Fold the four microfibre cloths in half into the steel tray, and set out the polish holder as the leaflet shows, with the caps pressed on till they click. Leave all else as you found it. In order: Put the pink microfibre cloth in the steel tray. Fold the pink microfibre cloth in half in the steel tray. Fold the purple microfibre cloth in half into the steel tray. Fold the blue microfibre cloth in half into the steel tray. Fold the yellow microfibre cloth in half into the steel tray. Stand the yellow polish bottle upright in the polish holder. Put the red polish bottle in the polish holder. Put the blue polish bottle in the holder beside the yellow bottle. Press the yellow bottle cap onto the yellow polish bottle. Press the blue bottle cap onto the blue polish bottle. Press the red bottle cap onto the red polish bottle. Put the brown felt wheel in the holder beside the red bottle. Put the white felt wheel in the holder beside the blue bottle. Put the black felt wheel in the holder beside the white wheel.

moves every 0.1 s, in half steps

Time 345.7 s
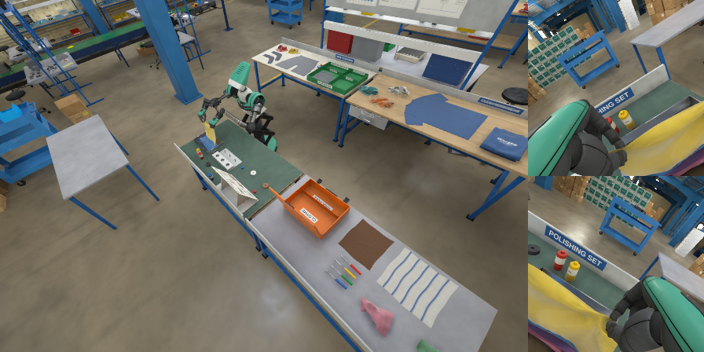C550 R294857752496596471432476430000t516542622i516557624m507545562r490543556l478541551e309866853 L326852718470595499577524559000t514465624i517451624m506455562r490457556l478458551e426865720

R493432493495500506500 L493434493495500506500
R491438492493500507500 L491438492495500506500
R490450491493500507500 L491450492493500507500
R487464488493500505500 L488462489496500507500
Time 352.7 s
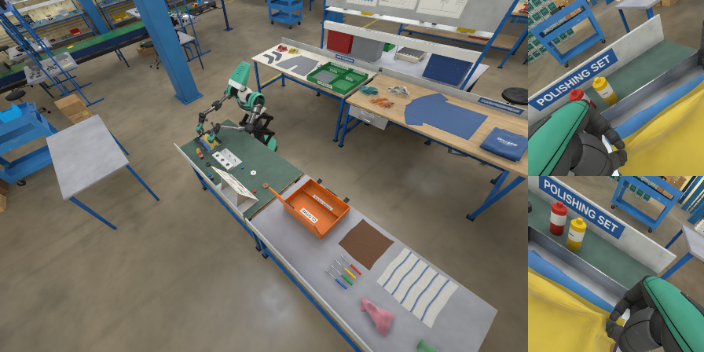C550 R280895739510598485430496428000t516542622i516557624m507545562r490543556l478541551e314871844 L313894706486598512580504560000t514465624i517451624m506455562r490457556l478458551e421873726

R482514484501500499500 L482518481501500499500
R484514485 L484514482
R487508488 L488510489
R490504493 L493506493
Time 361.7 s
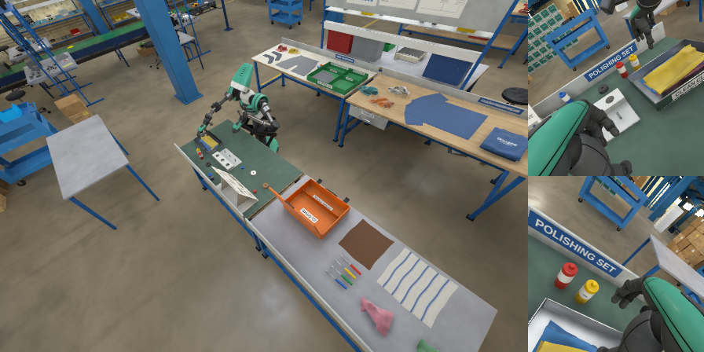C550 R298870704488599492417486446062t515508624i524585625m506586625r490540566l479539559e325850804 L389866708483598509581509558023t515479624i515427625m506457574r490460566l479461560e490867716

R462500547501506499500 B502516512
R459500547500506500500 B502516513
R459498549500506500500 B502516513
R458498552 B502516513
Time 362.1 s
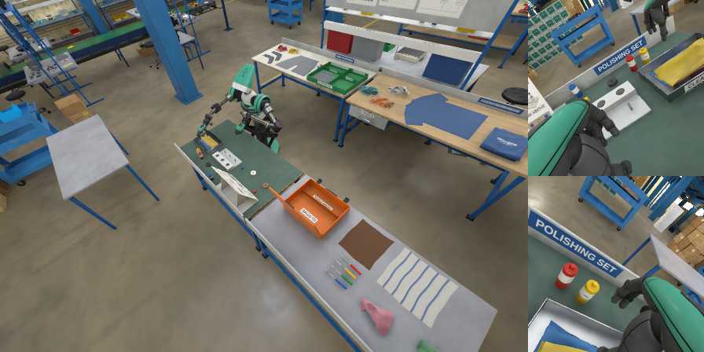C550 R299870704489599492417486446062t515508624i524585625m506586625r490540566l479539559e324853803 L398866701482598509579509561023t515479624i515427625m506457574r490460566l479461560e498867713

R459500553500504500500 B502517513
R458500553500506500500e476504545 B502517513
R458500552500506500500e475500545 B502517513
R457500555502506499500 B503517514
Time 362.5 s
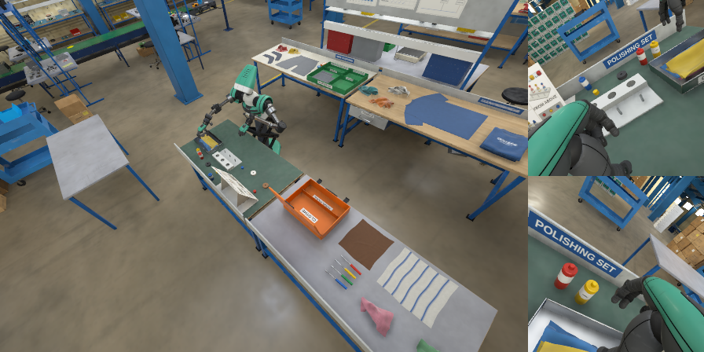C550 R299870704488599492417486446062t515508624i524585625m506586625r490540566l479539559e324854803 L408866694482598508577509564023t515479624i515427625m506457574r490460566l479461560e507867710

R457500554502506499500 B503517514
R456498551500506500500 B502517513
R458500551500506500500 B502517513
R459498552500506500500 B502516513
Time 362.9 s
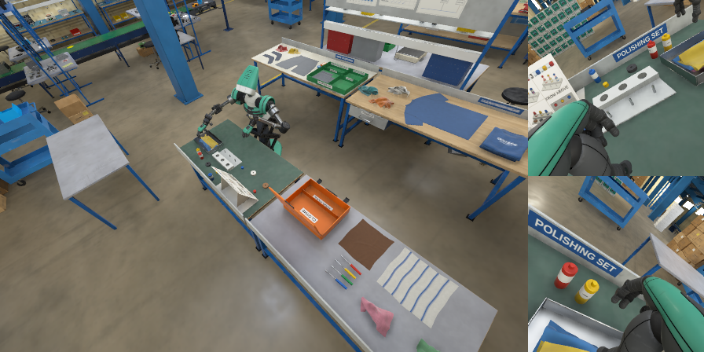C550 R298870704489599492417486446062t515508624i524585625m506586625r490540566l479539559e326856802 L417866688482598507574509567023t515479624i515427625m506457574r490460566l479461560e516867708

R460498550 B502516513
R460502547501504502500 B502515512
R463500544500506500500 B502515511
R465500544502506499500e488494538 B502514511
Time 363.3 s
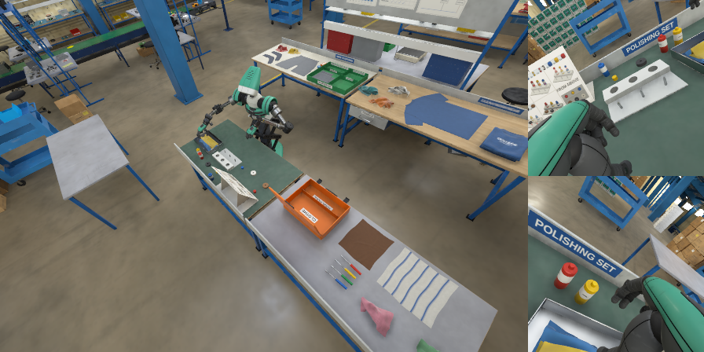C550 R298870704488599492417486446062t515508624i524585625m506586625r490540566l479539559e328856802 L427866682481598506571509569023t515479624i515427625m506457574r490460566l479461560e525867706

R465498544e488492538 B502514511
R468498539500504500500e491494536 B502513510
R471500536 B502512509
R473500535500504500500 B501511509
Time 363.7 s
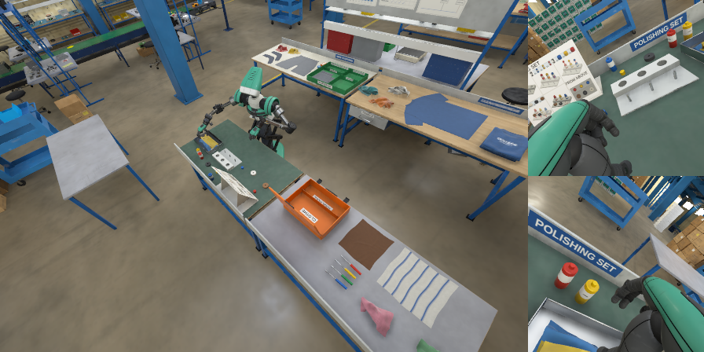C550 R299870704489599492417486446062t515508624i524585625m506586625r490540566l479539559e330855802 L435866678481598506569509572023t515479624i515427625m506457574r490460566l479461560e532867704

R473500532500504500500 B501510508
R477498527500504500500 B501509507
R480498525 B501508506
R482500521500502500500 B501507506
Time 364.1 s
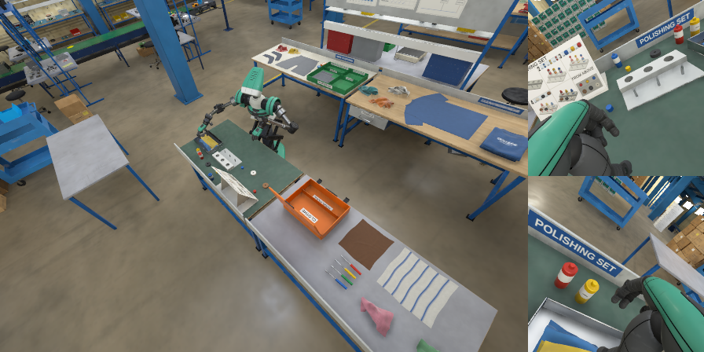C550 R299870705489599492417486446062t515508624i524585625m506586625r490540566l479539559e332854802 L440866675481598505568509573023t515479624i515427625m506457574r490460566l479461560e537867703

R484498520 B501506505
R488500515500502500500 B501505504
R491500512 B501503502
R495500508 B500502502
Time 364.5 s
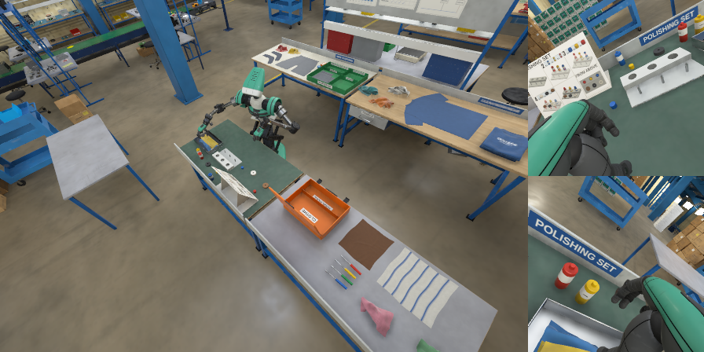C550 R299870704488599492417486446062t515508624i524585625m506586625r490540566l479539559e333854802 L444866673481598505567509574023t515479624i515427625m506457574r490460566l479461560e540867703

hold
R502500499500498500500
R501498502 B501501500
R497500507500500500500 B502503502
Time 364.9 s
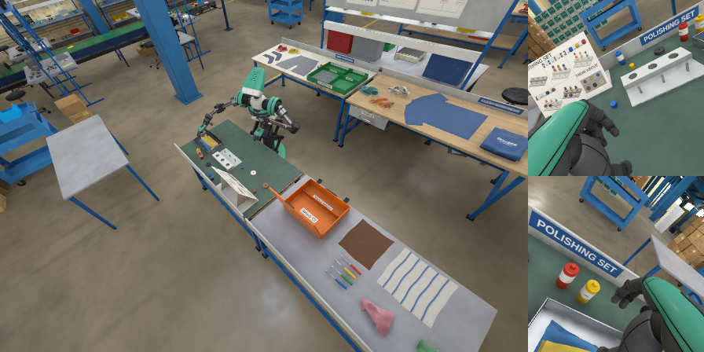C550 R299870704489599492417486445062t515508624i524585625m506586625r490540566l479539559e333854802 L444866673481598505567509574023t515479624i515427625m506457574r490460566l479461560e540867703

R493500511500502500500 B503504503
R491500517 B503504504
R487498524500502500500 B503505505
R485498530500502500500 B503506506
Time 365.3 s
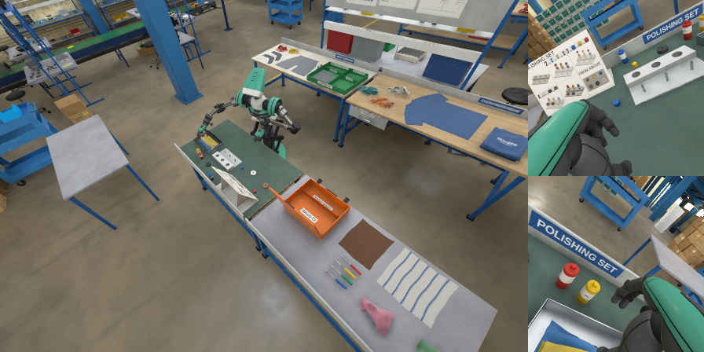C550 R299870704489599492417486445062t515508624i524585625m506586625r490540566l479539559e333854802 L446866671481598505566509575023t515479624i515427625m506457574r490460566l479461560e542867702

R483498534500504500500 B504508507
R483500533500504500500 B505509508
R480500537500504500500 B506509509
R478500542502504499500 B506509509
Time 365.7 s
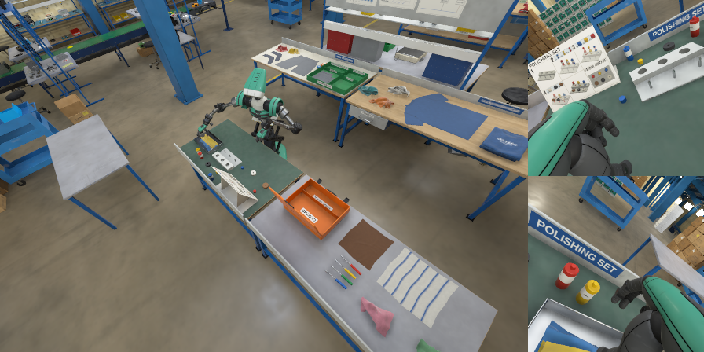C550 R299870704488599492417486446062t515508624i524585625m506586625r490540566l479539559e334852802 L451866667481598504564509576023t515479624i515427625m506457574r490460566l479461560e547867700

R474500547500504500500 B507511510
R473500551500504500500 B507512511
R474498553500504500500 B507512511
R474498553500506500500 B507512512
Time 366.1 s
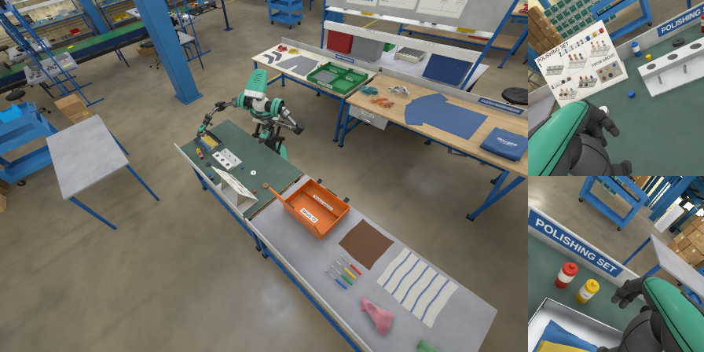C550 R298870705488599492417486446062t515508624i524585625m506586625r490540566l479539559e337848804 L458866662481598504562509578023t515479624i515427625m506457574r490460566l479461560e552867698

R470500559500506500500 B508513512
R467500559500506500500 B509514513
R469498558502506499500 B509514513
R469500560502506499500 B508514514
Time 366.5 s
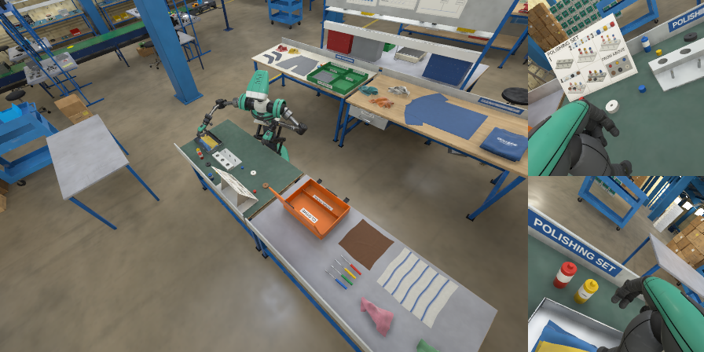C550 R298870705488599492417486446062t515508624i524585625m506586625r490540566l479539559e340841805 L466866656481598503559509581023t515479624i515427625m506457574r490460566l479461560e559867696

R468500564500506500500 B508515514
R468498565500506500500 B509515514
R469498562500506500500 B509515513
R467500560500506500500e523446542 B509515513
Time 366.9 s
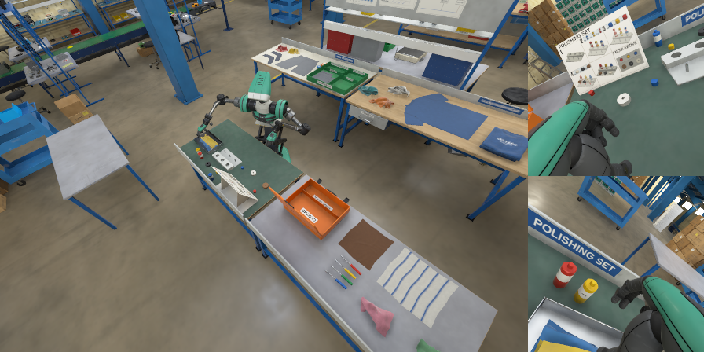C550 R298870705488599492417486446062t515508624i524585625m506586625r490540566l479539559e347827805 L476866650480598502555509583023t515479624i515427625m506457574r490460566l479461560e567867694

R467500562500506500500 B509515514
R468498563500506500500 B509514514
R469498562500504500500 B508514513
R468500562500504500500 B508514512
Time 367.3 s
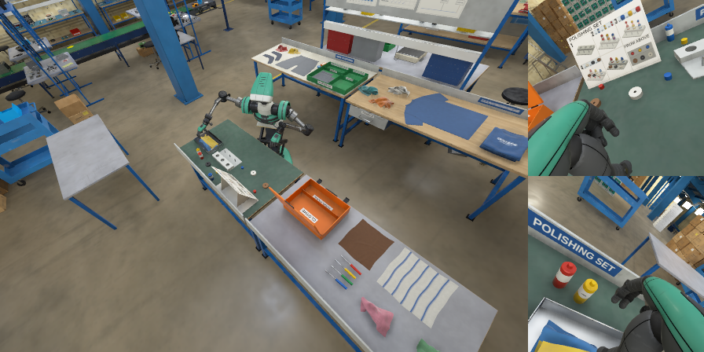C550 R298870705488599492417486446062t515508624i524585625m506586625r490540566l479539559e355817802 L485866644480598502552509585023t515479624i515427625m506457574r490460566l479461560e574867691

R469500559500506500500 B508513513
R471498555500506500500 B508513512
R474500552502504499500 B507512512
R475500549500504500500 B507512511
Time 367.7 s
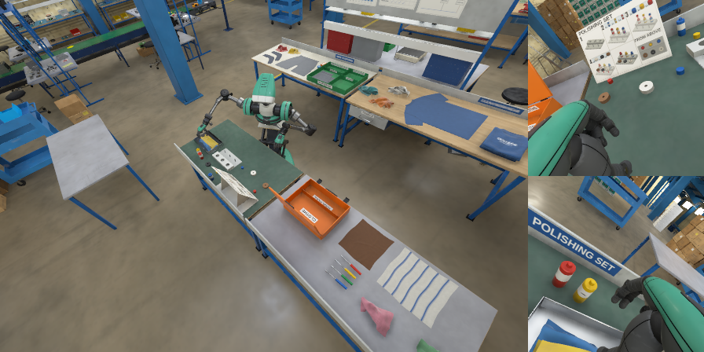C550 R298870706488599493417486446062t515508624i524585625m506586625r490540566l479539559e362811798 L493866639480598501549509587023t515479624i515427625m506457574r490460566l479461560e581867690

R476498548500506500500 B507511511
R475498546 B507511509
R479500540500504500500 B506509509
R480500538 B505508508
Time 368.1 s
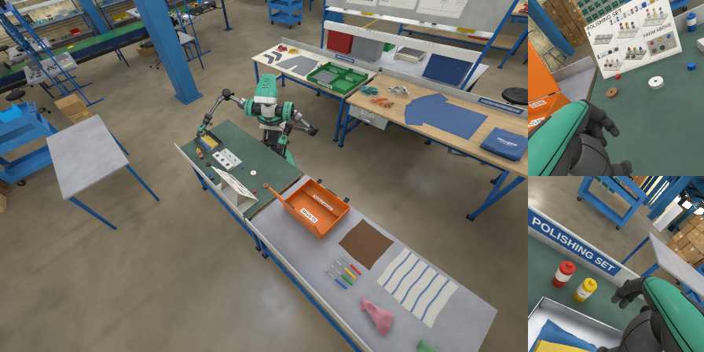C550 R298870706488599492417486447062t515508624i524585625m506586625r490540566l479539559e368809793 L501866636480598500546509588023t515479624i515427625m506457574r490460566l479461560e586867689

R483500532500502500500 B504508507
R484500530500504500500 B504507506
R488498524 B504506506
R489498520 B503505505
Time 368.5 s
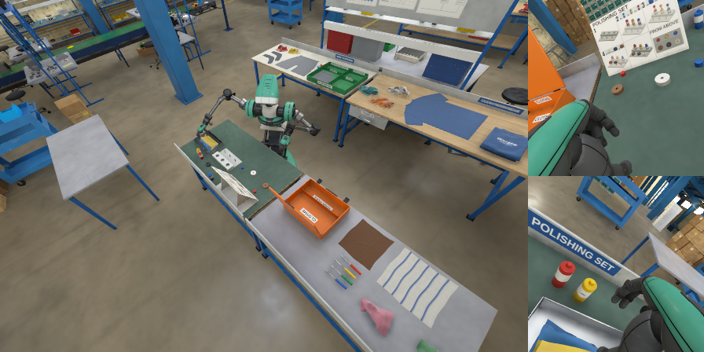C550 R298870706488599492417486447062t515508624i524585625m506586625r490540566l479539559e371807791 L506866634480598500544509589023t515479624i515427625m506457574r490460566l479461560e590867688

R490500515 B502504503
R493500512500502500500 B502502502
R496500509
hold
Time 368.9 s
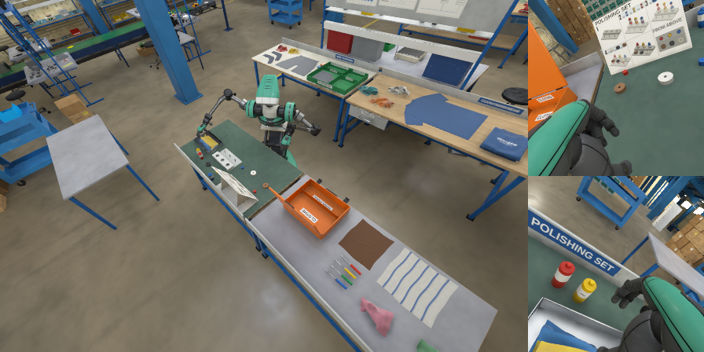C550 R297870706488599492416486447062t515508624i524585625m506586625r490540566l479539559e373807790 L507866633480598500544509590023t515479624i515427625m506457574r490460566l479461560e591867688

hold
hold
hold
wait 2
E490499
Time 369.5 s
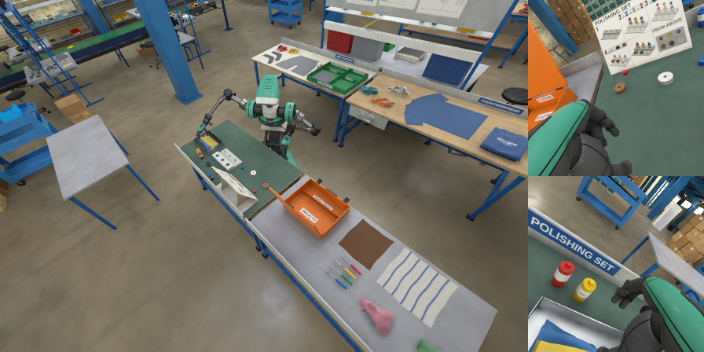C550 R297870706488599492417486447062t515508624i524585625m506586625r490540566l479539559e373807790 L507866633480598500544509590023t515479624i515427625m506457574r490460566l479461560e591867688

E465495
E431490
E404485
E394484
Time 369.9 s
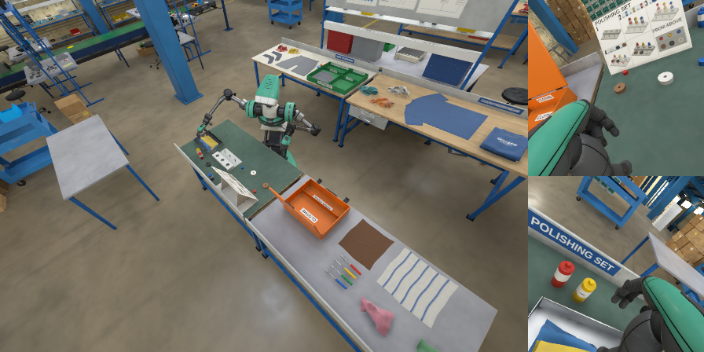C550 R297870706488599492417486447062t515508624i524585625m506586625r490540566l479539559e373807790 L507866633480598500544509590023t515479624i515427625m506457574r490460566l479461560e591867688

E405485
E435490
hold
hold
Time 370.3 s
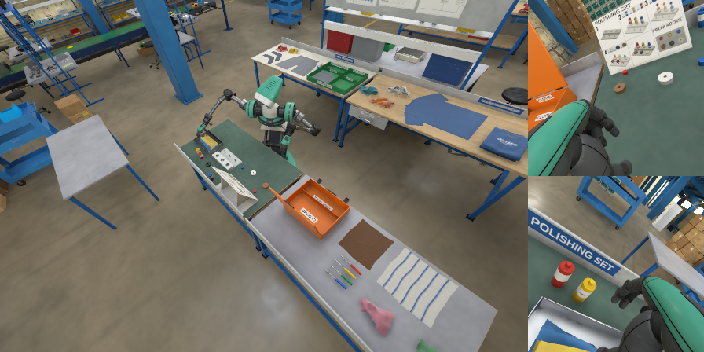C550 R297870706488599492417486447062t515508624i524585625m506586625r490540566l479539559e373807790 L507866633480598500544509590023t515479624i515427625m506457574r490460566l479461560e591867688

hold
hold
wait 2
R497500495
R492502488501502499500
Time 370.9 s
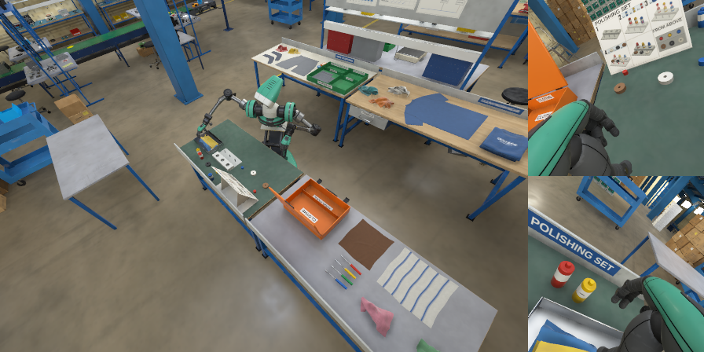C550 R297870706488599492417486447062t515508624i524585625m506586625r490540566l479539559e372807789 L507866633480598500544509590023t515479624i515427625m506457574r490460566l479461560e591867688

R483508477503504497500
R476510467504504496500
R472512462503504494500
R474514460501504496500
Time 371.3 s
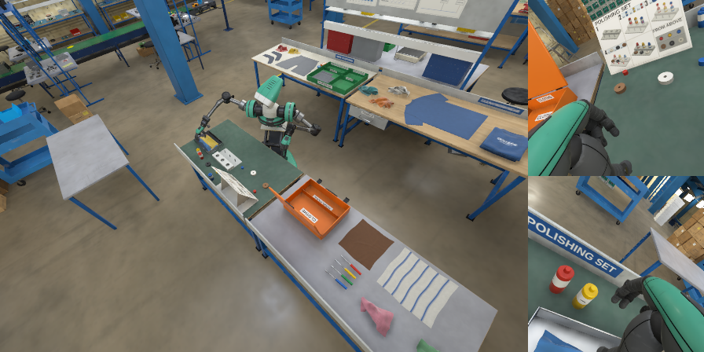C550 R293872699492600495415490449062t515508624i524585625m506586625r490540566l479539559e367813783 L507866633480598500544509590023t515479624i515427625m506457574r490460566l479461560e591867688

R474516460503504497500
R474516463504504496500
R473516465504504496500
R471518463503506497500
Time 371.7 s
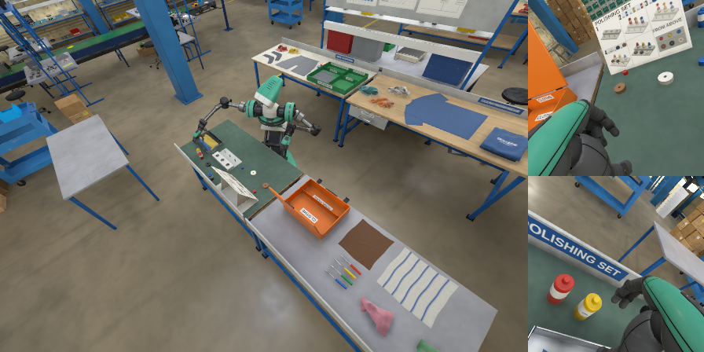C550 R287876691495600497413495451062t515508624i524585625m506586625r490540566l479539559e360823773 L507866633480598500544509590023t515479624i515427625m506457574r490460566l479461560e591867688

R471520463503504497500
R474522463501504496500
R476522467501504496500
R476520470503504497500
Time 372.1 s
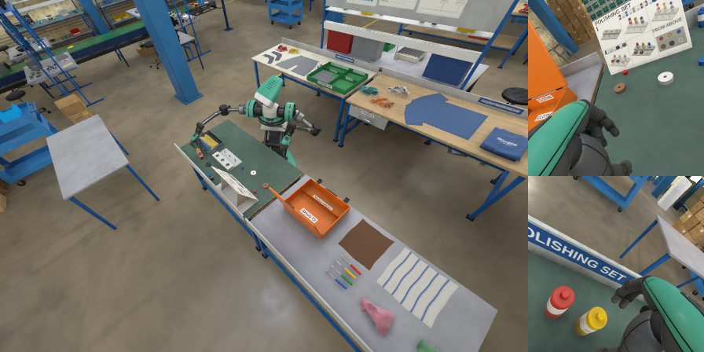C550 R282880684499600499411499454062t515508624i524585625m506586625r490540566l479539559e357837762 L507866633480598500544509590023t515479624i515427625m506457574r490460566l479461560e591867688

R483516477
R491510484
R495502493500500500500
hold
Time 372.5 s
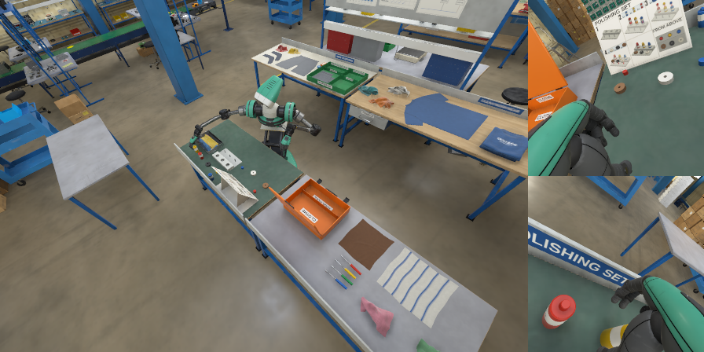C550 R279883680500600500411500455062t515508624i524585625m506586625r490540566l479539559e357843754 L507866633480598500544509590023t515479624i515427625m506457574r490460566l479461560e591867688

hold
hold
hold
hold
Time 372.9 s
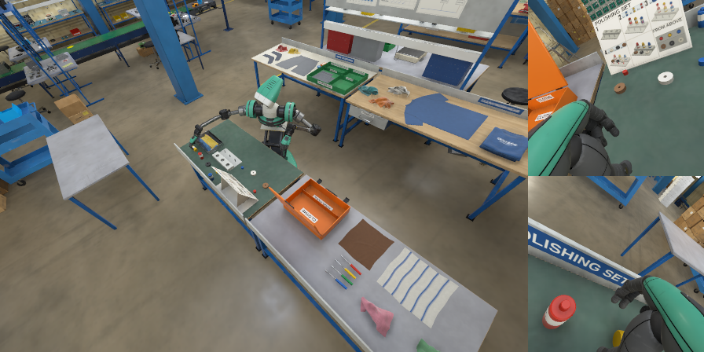C550 R279883680500600500411500455062t515508624i524585625m506586625r490540566l479539559e357843754 L507866633480598500544509590023t515479624i515427625m506457574r490460566l479461560e591867688

B499498500
B496494500
B491487500
B486480500
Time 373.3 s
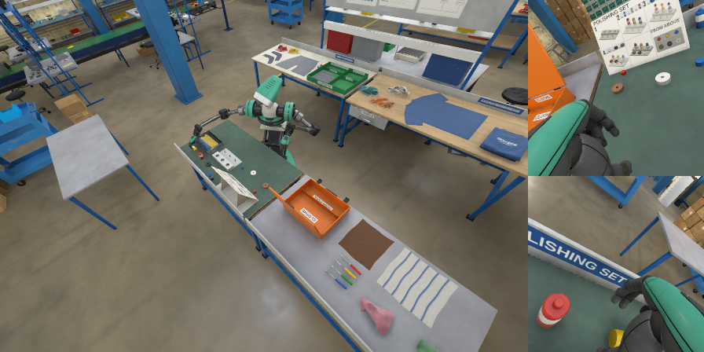C550 R277883683500600501411500455062t515508624i524585625m506586625r490540566l479539559e355843757 L505867635480598500544509590023t515479624i515427625m506457574r490460566l479461560e589867690

B481473500
B478468500
B475464500
B473462500
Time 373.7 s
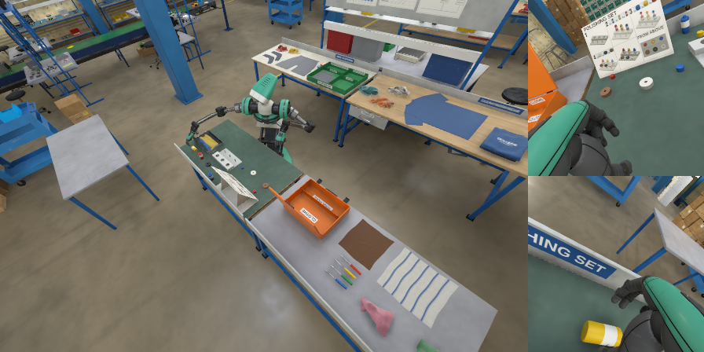C550 R265883696500600500411500455062t515508624i524585625m506586625r490540566l479539559e345843769 L493866649480598500544509590023t515479624i515427625m506457574r490460566l479461560e579867703

B472460500
B472460500
B473461500
B475463500
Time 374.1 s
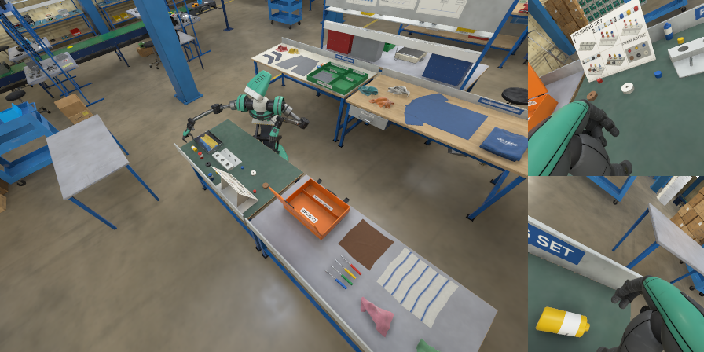C550 R251883713500600500411500455062t515508624i524585625m506586625r490540566l479539559e331843785 L479866665480598500544509590023t515479624i515427625m506457574r490460566l479461560e565867719

B477466500
B480471500
B484477500
B488483500
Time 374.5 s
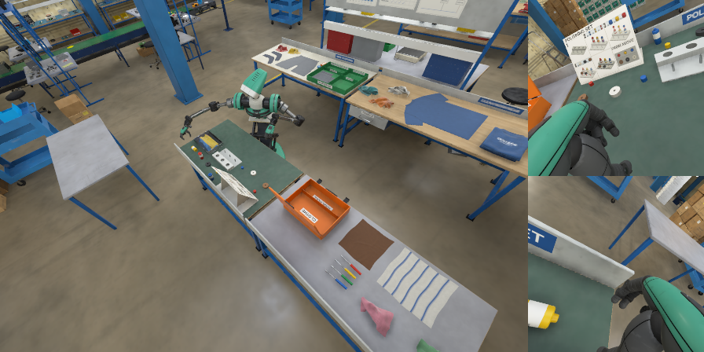C550 R242883724500600500411500455062t515508624i524585625m506586625r490540566l479539559e321843797 L470866676481598499544509590023t515479624i515427625m506457574r490460566l479461560e555867730

R503498497 B493490500
hold
hold
R504498496499498499500t500502500i500499500m500499500
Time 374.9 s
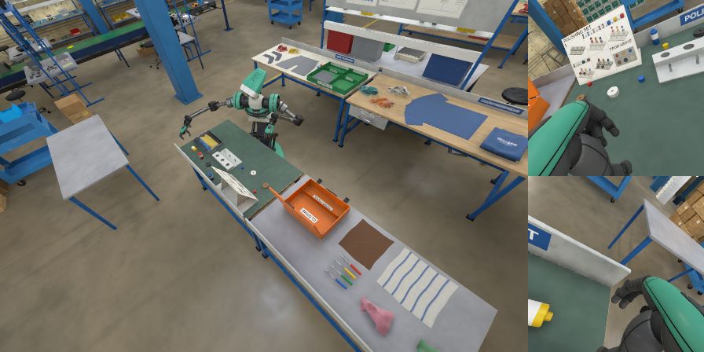C550 R241883724500600500411500455062t515508624i524585625m506586625r490540566l479539559e319843799 L469866677480598500544509590023t515479624i515427625m506457574r490460566l479461560e553867733

R501498496497498497500t500504500
R498500496491496495500t501510500i500495500m500495500r500500499l500500499
R502502491487494494500t500502500i500499500m500499500r500500501l499500500
R504502490487492494500t500498500i500499500m500499500l500500501
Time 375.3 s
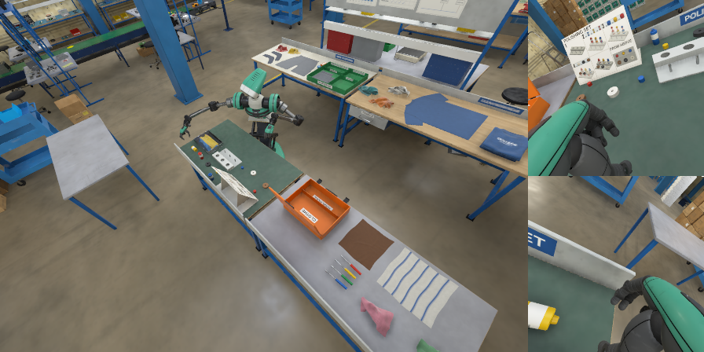C550 R242883723504600493413501451054t515514624i524583625m506583625r490540566l478539559e319843799 L469866677480598500544509590023t515479624i515427625m506457574r490460566l479461560e553867733

R505500488488492492500r500500501l500500501
R505502486487490491500
R504504487487490491500
R505506488487492491500
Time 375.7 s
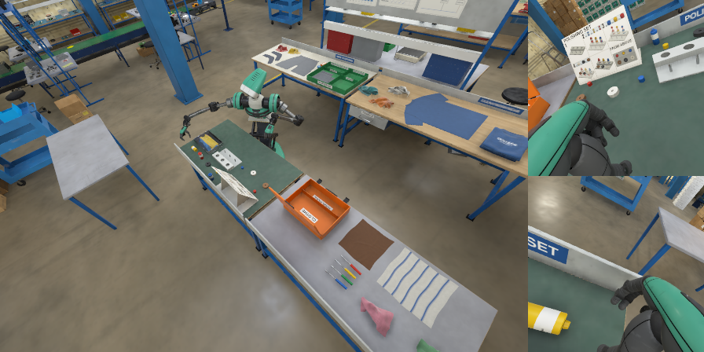C550 R243884720512598485416502445057t515511624i524583625m506583625r490540567l479539560e319844798 L469866677480598500544509590023t515479624i515427625m506457574r490460566l479461560e553867733

R506506487485492492500
R508506488485492492500
R508506488487492491500
R509506487487492491500
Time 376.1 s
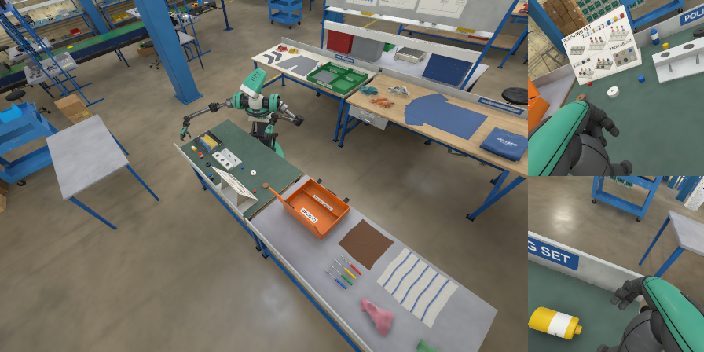C550 R245885716519595476420501440057t515511624i524583625m506583625r490540567l479539560e319846797 L469866677480598500544509590023t515479624i515427625m506457574r490460566l479461560e553867733

R509508487485492492500
R508508488485492492500
R508508488487492491500
R512512487487494491500
